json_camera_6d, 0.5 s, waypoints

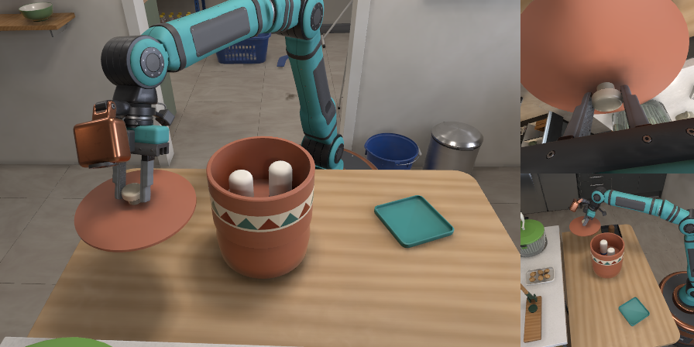R -224 35 704, -7 98 17, 97 11 -20, 37. Camera 705, -3 -79 -61
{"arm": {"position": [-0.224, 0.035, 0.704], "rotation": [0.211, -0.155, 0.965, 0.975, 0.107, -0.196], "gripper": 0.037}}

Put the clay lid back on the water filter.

{"arm": {"position": [-0.138, -0.041, 0.693], "rotation": [0.265, -0.142, 0.954, 0.959, 0.145, -0.245], "gripper": 0.027}}
